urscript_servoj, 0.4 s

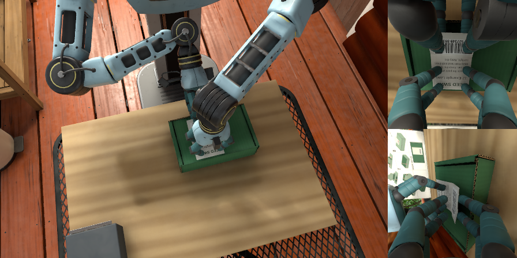R joints 60 26 -82 131 14 -104 -95, 440 -28 841, 77 2 -64, -64 -2 -77, 17, tips 19 -16 131, 19 18 131, -19 16 131, -19 -16 131. L joints 108 -1 -119 64 -59 74 147, 515 -27 831, -1 0 -100, -3 100 0, 36, tips 19 26 131, 19 -26 131, -19 -25 131, -19 25 131. Torso joints 564. Base. Camera 773 -133 1560, -39 10 -92, 24 97 0
servoj([1.0542, 0.4559, -1.4368, 2.2782, 0.2414, -1.8224, -1.6531]) # right
rq_move(216) # right
set_thumb([0.019, -0.016, 0.131]) # right
set_index([0.019, 0.018, 0.131]) # right
set_middle([-0.019, 0.016, 0.131]) # right
set_ring([-0.019, -0.016, 0.131]) # right
servoj([1.8806, -0.0239, -2.0710, 1.1111, -1.0351, 1.2960, 2.5737]) # left
rq_move(173) # left
set_thumb([0.019, 0.026, 0.131]) # left
set_index([0.019, -0.026, 0.131]) # left
set_middle([-0.019, -0.025, 0.131]) # left
set_ring([-0.019, 0.025, 0.131]) # left
set_torso([0.564])
set_base([0.000, 0.000, 0.0000])

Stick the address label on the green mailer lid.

servoj([1.0466, 0.5448, -1.4601, 2.4112, 0.2424, -1.7690, -1.6888]) # right
rq_move(220) # right
set_thumb([0.019, -0.016, 0.132]) # right
set_index([0.019, 0.016, 0.131]) # right
set_ring([-0.019, -0.017, 0.132]) # right
servoj([1.8473, -0.0402, -2.0794, 1.0718, -1.0296, 1.3074, 2.5526]) # left
rq_move(172) # left
set_middle([-0.019, -0.031, 0.133]) # left
set_ring([-0.019, 0.028, 0.133]) # left
set_torso([0.563])
set_base([0.000, 0.000, -0.0001])
